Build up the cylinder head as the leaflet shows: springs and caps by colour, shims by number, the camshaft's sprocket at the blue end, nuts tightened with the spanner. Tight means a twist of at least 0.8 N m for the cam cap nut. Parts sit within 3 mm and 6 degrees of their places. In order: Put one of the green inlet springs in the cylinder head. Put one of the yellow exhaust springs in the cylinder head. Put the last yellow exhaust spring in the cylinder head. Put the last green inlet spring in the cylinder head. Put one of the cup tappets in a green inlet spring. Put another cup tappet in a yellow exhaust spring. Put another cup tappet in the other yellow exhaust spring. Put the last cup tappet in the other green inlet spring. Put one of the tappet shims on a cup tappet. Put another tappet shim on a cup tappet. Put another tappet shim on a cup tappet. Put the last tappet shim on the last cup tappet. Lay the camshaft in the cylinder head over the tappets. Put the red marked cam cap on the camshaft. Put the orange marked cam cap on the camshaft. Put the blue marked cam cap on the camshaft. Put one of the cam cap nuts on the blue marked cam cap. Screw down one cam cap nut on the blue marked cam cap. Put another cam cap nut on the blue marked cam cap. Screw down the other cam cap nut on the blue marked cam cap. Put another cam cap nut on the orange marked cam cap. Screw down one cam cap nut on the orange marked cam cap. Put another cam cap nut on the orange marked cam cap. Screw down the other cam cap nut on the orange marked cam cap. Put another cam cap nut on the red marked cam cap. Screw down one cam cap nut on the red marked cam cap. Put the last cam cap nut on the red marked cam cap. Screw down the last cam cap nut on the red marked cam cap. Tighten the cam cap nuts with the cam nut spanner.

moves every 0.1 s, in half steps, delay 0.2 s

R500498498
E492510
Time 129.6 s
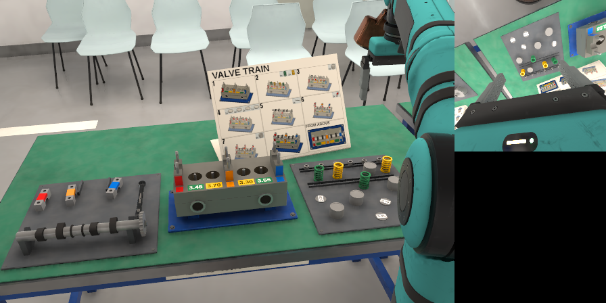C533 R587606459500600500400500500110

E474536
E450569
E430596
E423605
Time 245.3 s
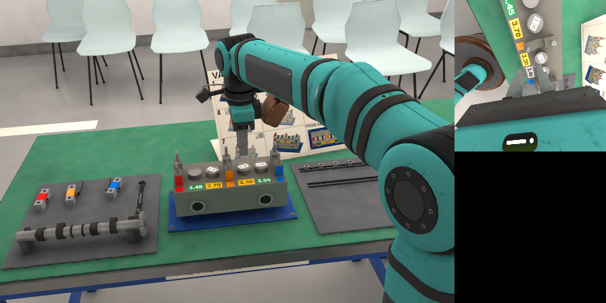C533 R497637460501600500490500600028

R400562512
R441562506
R472550503
R492528501
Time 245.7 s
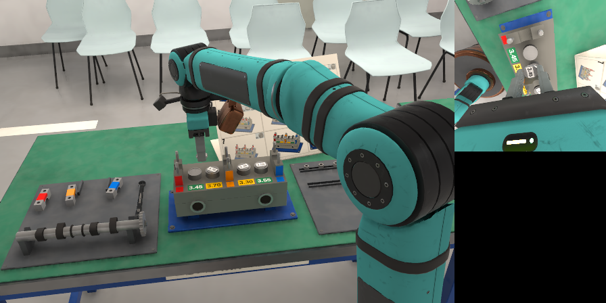C533 R475645463501600500490500600028

R498512500
hold
hold
hold
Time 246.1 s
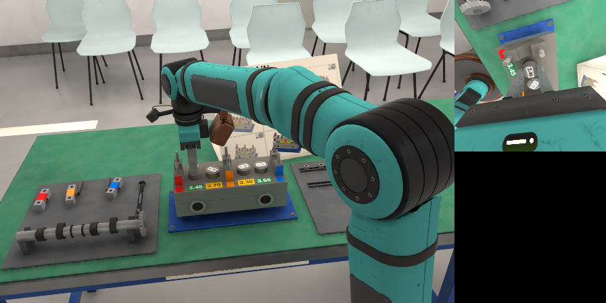C533 R473650464500600500490500600028

hold
hold
hold
R504496498
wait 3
R502506498
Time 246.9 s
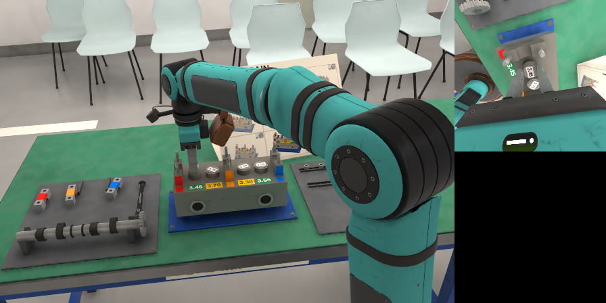C533 R473650464500600500490500600028

R504514496500498500500
R504518496
R502514498
hold
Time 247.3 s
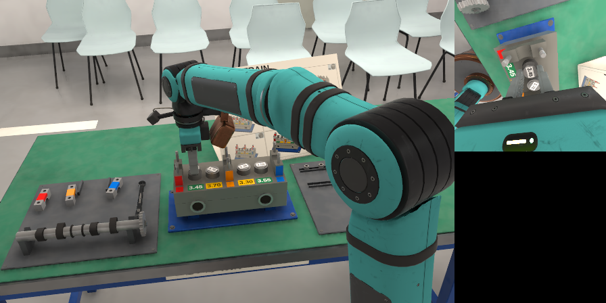C533 R474653464500600500490500599028

hold
R502498498
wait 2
R502498498500500500510
hold
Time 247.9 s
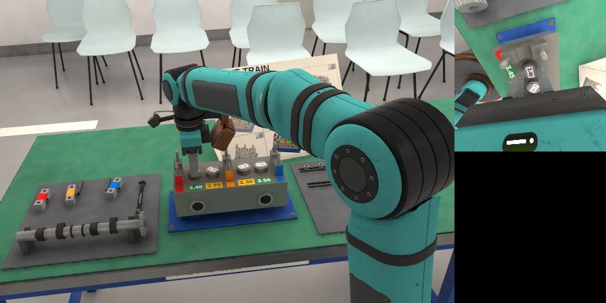C533 R474654464500600500490500599028

hold
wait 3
R500474498500496500500
R500450496500486500500
R494418495500452498500
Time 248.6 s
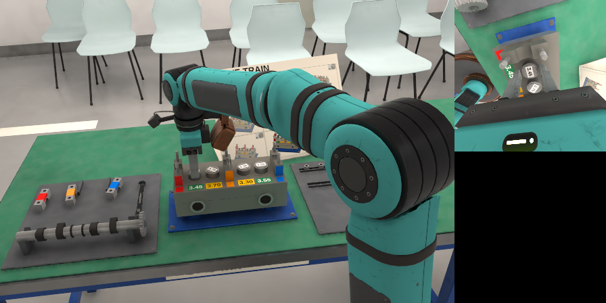C533 R474654464500600500489500599038

R489404490503414496520
R471406484503390495500
R454422474504384495500
R433460464505384496500
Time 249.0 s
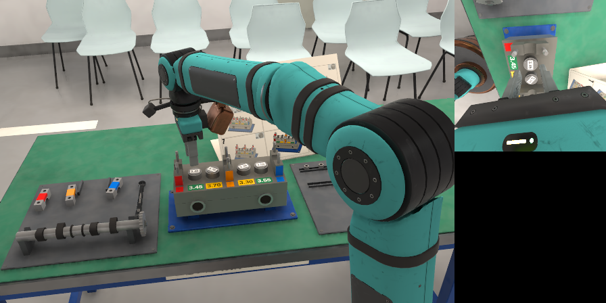C533 R472640463502600501456500590056

R420496458505382497500
R412528455506378498500
R411542453506378499500
R410548453507378502500
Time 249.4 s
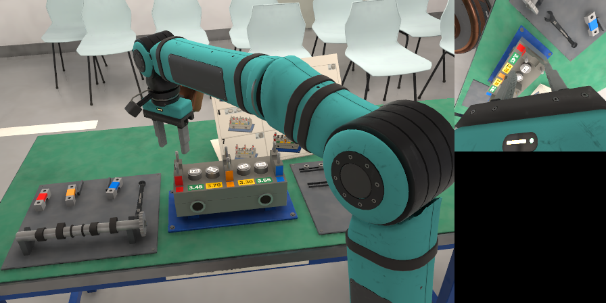C533 R460634457503600506407500537058

R412550453506378503500
R412552453506376505500
R412554454506376506500
R412558453505378507500
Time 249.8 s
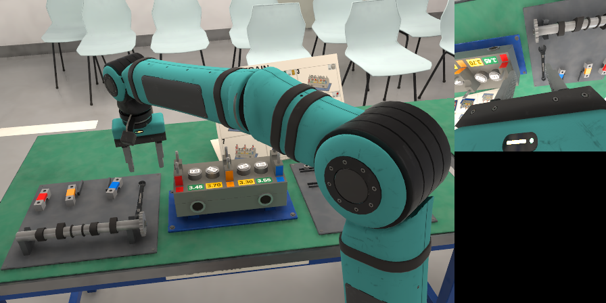C533 R443643449497600509408501462058

R414560453504378508500
R422564456502380509500
R430566459500388509500
R450560470500416506500
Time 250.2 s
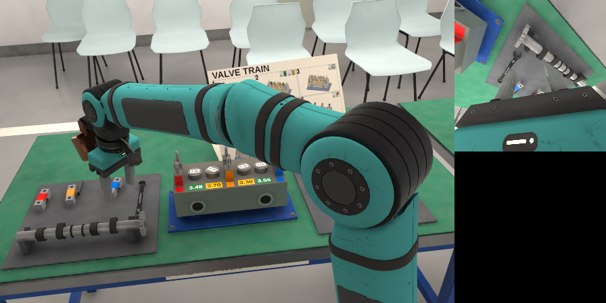C533 R427653441488599506461501408058

R471544482501448504500
R490526490500476502500
hold
hold
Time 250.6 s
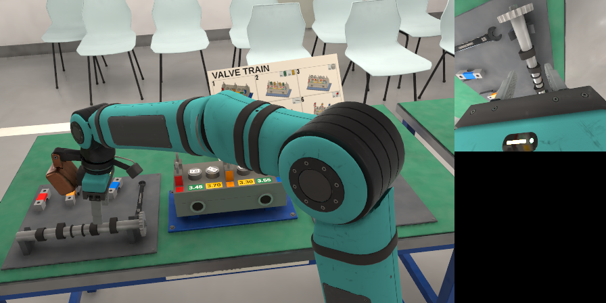C533 R419664436484599499509501400058

hold
R502516496500500502500
R502534496
R502550496
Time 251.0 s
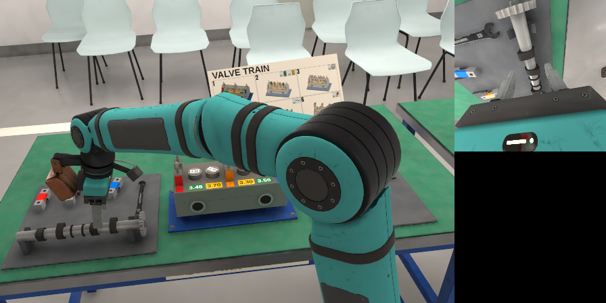C533 R418665435483599498510500401058

R502550498
R502540496
R502526498
hold
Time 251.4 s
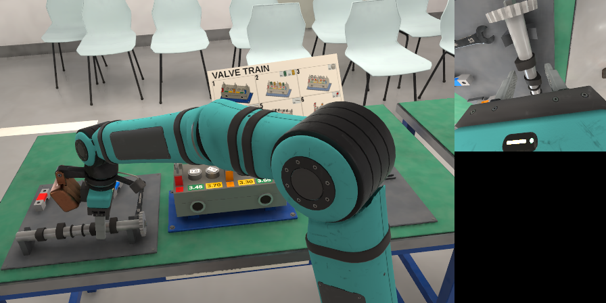C533 R418674435483598498511500401058

hold
hold
hold
R500498498500500500460
R502498498500500500460
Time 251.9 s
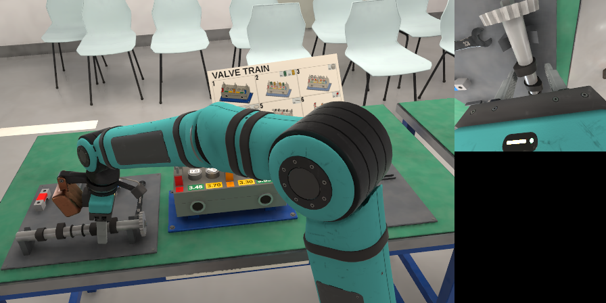C533 R419676435483598498511500401058

R502498498500500500460
R502496498500500500475
hold
hold
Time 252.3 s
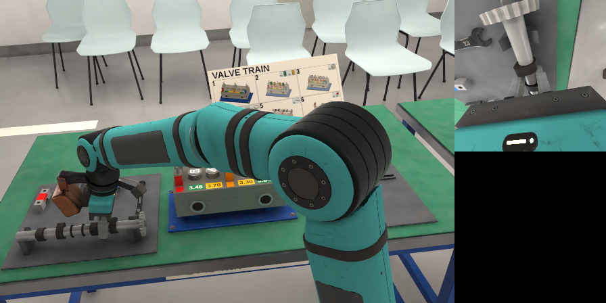C533 R418676435483598498511500401024

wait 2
R502496498499500506500
R500496498499500512500
R500496498498500518500
R500494498498500518500
R500484498
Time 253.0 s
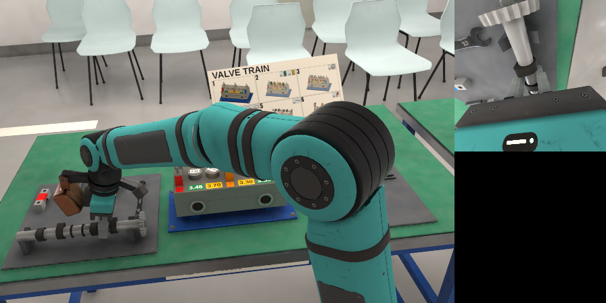C533 R418676435477597498510500401024

R502472498
R502450498
R502426498
R500402496
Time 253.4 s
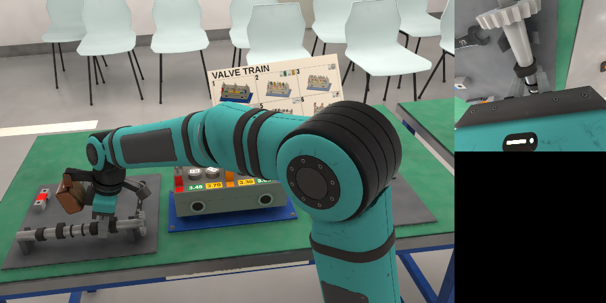C533 R418674435475597497511500401024

R502378498
R502366498
R502362500
R506368501
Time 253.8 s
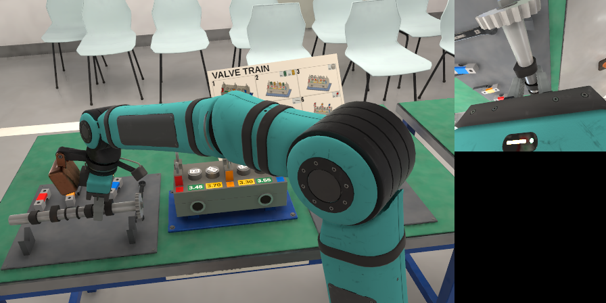C533 R418656435475597497511500401024

R516376504
R539392512
R560414521
R585442529
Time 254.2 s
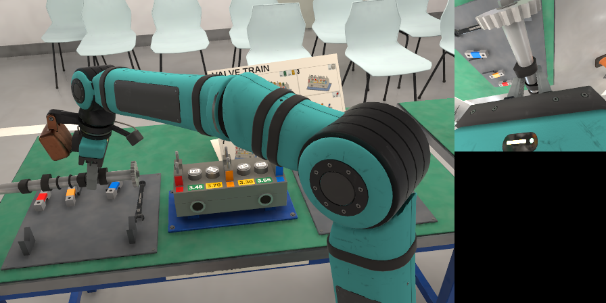C533 R421636436475597497511500401024

R603466535
R614482539
R618488539
R616490539
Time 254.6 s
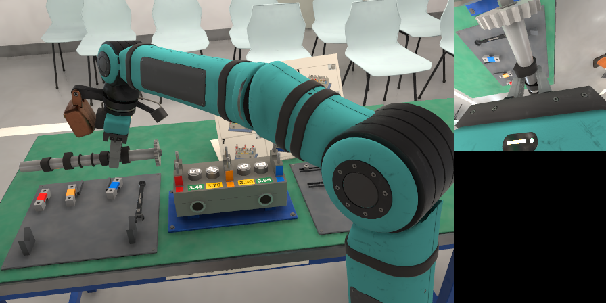C533 R438629442474597497511500401024

R616490539
R616490539
R618490539
R618490539
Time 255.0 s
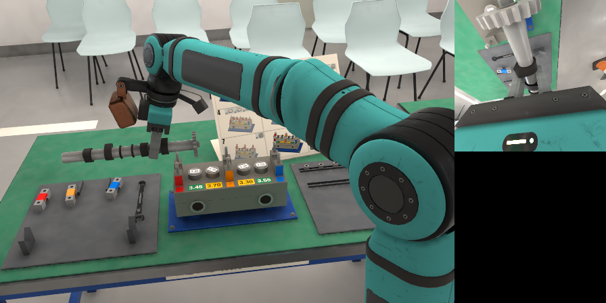C533 R458629449474596497511500401024

R618490539
R616490539
R616490539
R616492539
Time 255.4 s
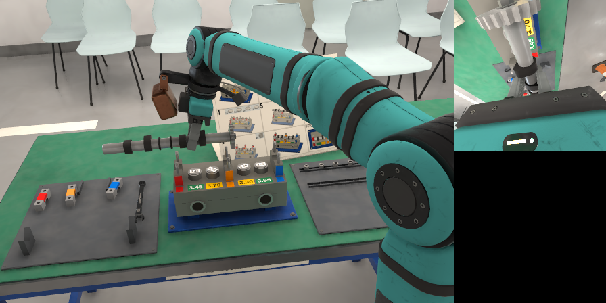C533 R479629457474596497511500401024

R616492539
R609498536
R597506533
R570530524
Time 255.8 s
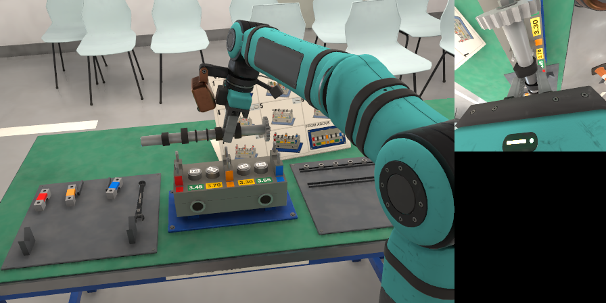C533 R500629464474596497511500401024

R545552515
R520560504
R508556499
R502538496
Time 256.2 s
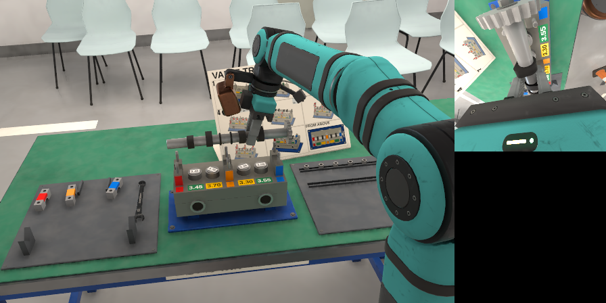C533 R509639468474597497510500401024

R502524498
hold
hold
R500490498
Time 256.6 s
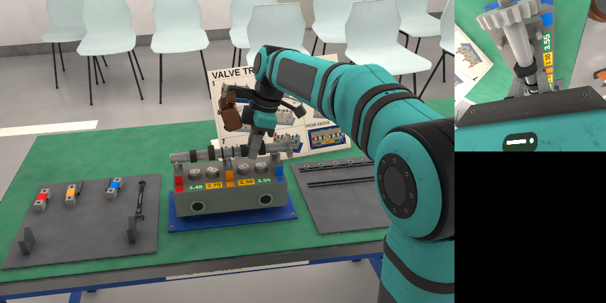C533 R509646467474597497510500401024

R500490498499500506500
R500490498499500508500
hold
hold
R500500498499500506500
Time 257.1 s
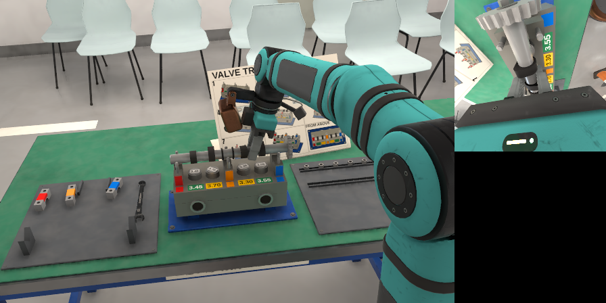C533 R509646467473596497511500401024

R498512498499500508500
R500518498
R500514498
R502506498
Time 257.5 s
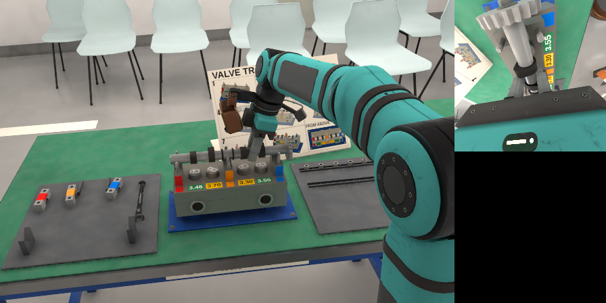C533 R509648467472596497510500401024

R500504498
R502504496500500500500
R502504498500500496500
R502500498
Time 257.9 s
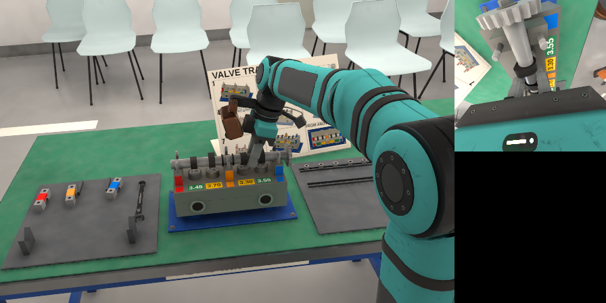C533 R509652467472596497510500401024

hold
hold
R502490498500500504500
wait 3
R502490498
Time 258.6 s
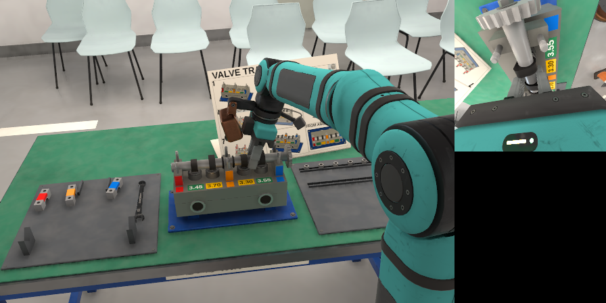C533 R509652467473596497511500401024

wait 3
R502490498500500504532
R502498498500500500500
hold
hold
R500500498
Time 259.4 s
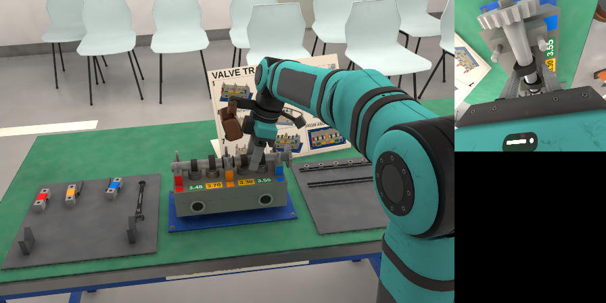C533 R509652467474596497511500401056

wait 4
R500494498
R500480498500500496500
R498458498
R486432499
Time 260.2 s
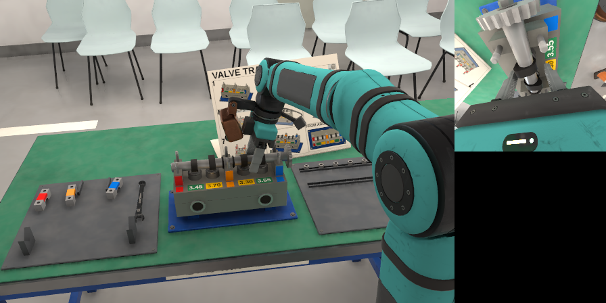C533 R509652467473596497511500401056

R470414501
R434420501500502496500
R399438503501502494500
R369464505501502494500
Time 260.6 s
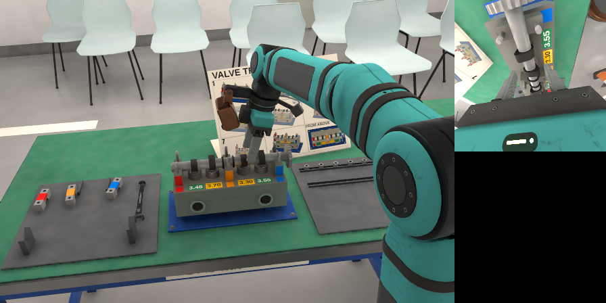C533 R506640467475597497510500401056

R357484506501500494529
R351498506501500494500
R349508506501500494500
R347514505503502494500
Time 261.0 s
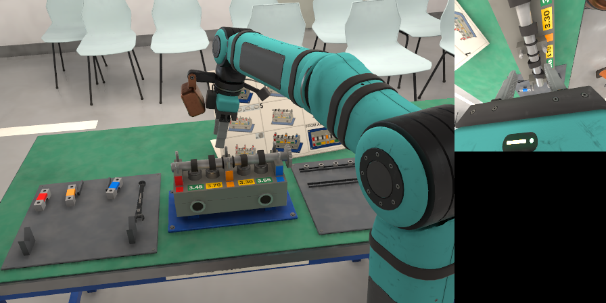C533 R483634469480598498509499400068

R349518506503502494500
R349524504501502494500
R351528505500500496500
R351530505500500496500
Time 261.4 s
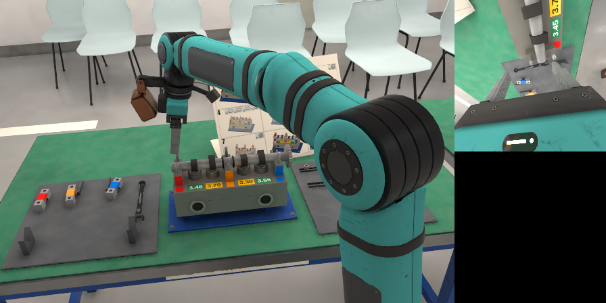C533 R455637470485599499508500400085

R353530506501500494500
R353532506501502494500
R353534506501502494500
R353536504502502494500
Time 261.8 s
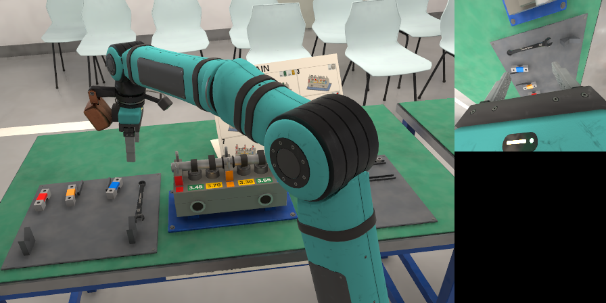C533 R428643472489599499508500400085

R355538505502500494500
R355540503500500494500
R357544506500502494500
R359550506500502494500
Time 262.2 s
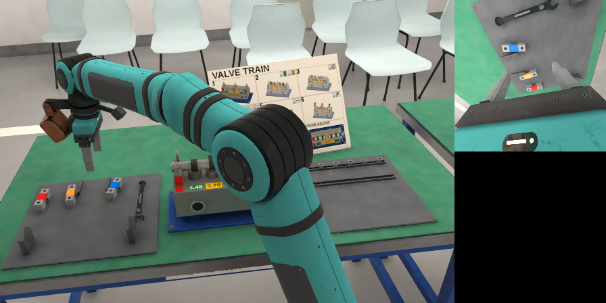C533 R402650473494600500507500400085

R363556504500502494500
R379562504
R402564502500500496500
R438556502
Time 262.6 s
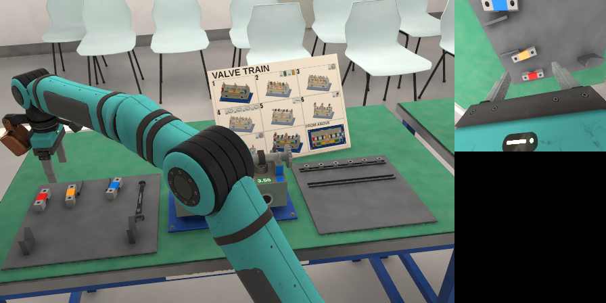C533 R376659474498600500506500400085

R466544500
R488524499
hold
hold
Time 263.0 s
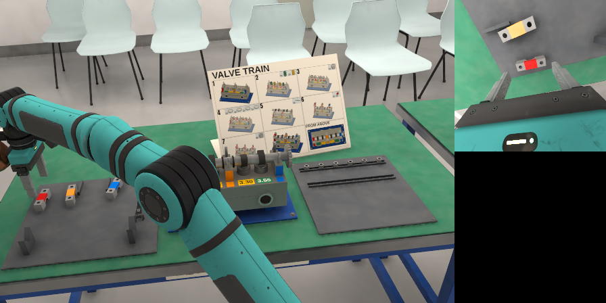C533 R365670475500600500506500400085

hold
R504510496
R504526496502502500500
R504536496
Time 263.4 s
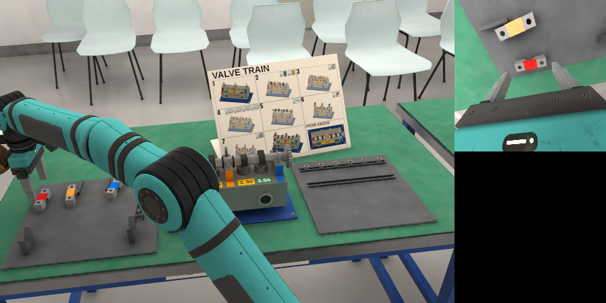C533 R365671474500600500506500400085

R502536496
R502528498
R502518498
R502508498
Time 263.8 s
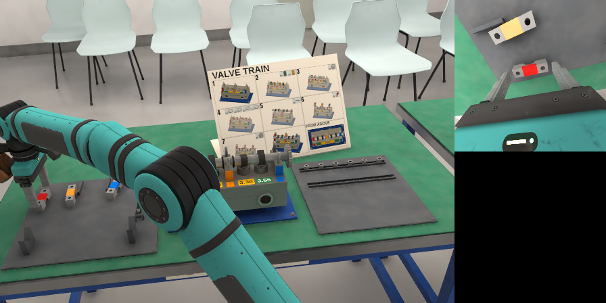C533 R365678474500600500505500400085

hold
hold
hold
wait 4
R500494498500500500460
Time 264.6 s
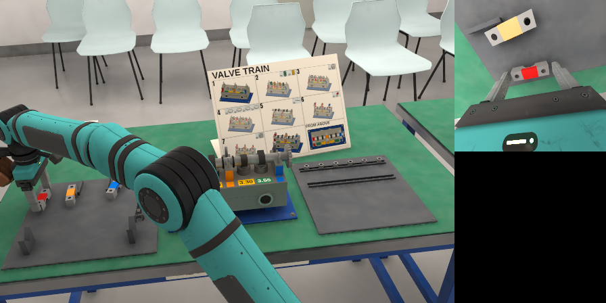C533 R365679474500600500505500400085

R500494498500500500460
R502496498500500500460
R502496498500500500490
R502496498500500500490
R502496498500500500490
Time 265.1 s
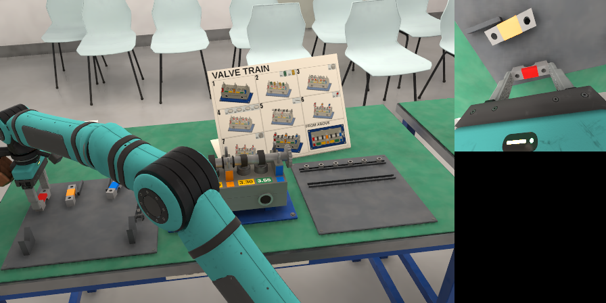C533 R365679474500600500505500400072

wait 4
R508476498
R518454497
R548430493
R581420488
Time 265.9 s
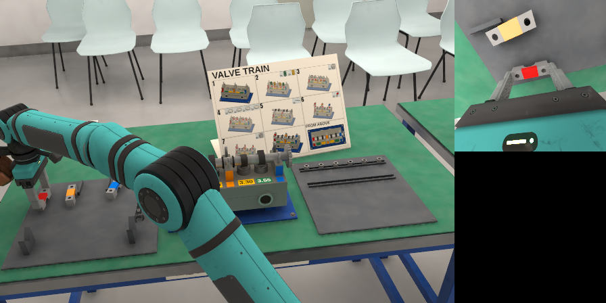C533 R366676474500600500505500400072

R611418486500498500500
R627420483
R633428482
R637430483500498500500
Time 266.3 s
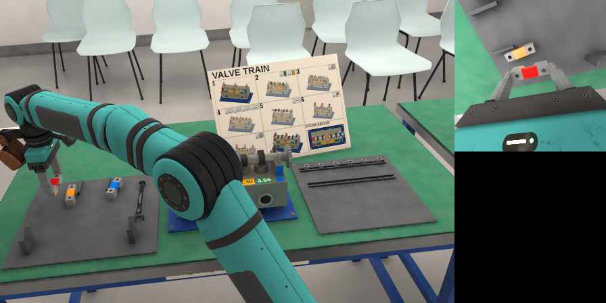C533 R383662472500600500506500400072

R637434483
R639436483
R640438482500498498500
R642440482
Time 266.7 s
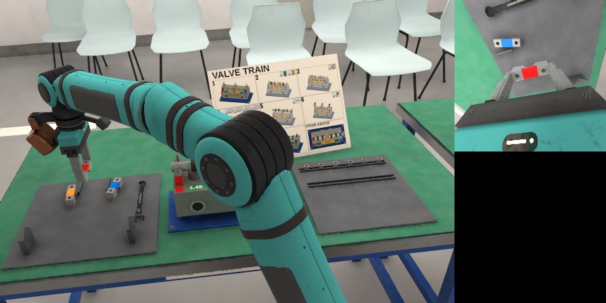C533 R407651469499600500507500400072

R642442481500496498500
R644444481
R646448482
R644452483
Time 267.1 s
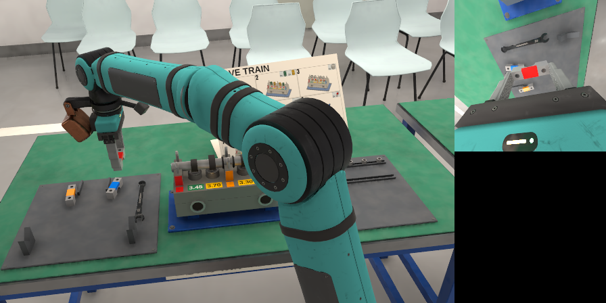C533 R433641466500600500509500400072

R634466482500498500500
R618480485
R586498488
R553510493
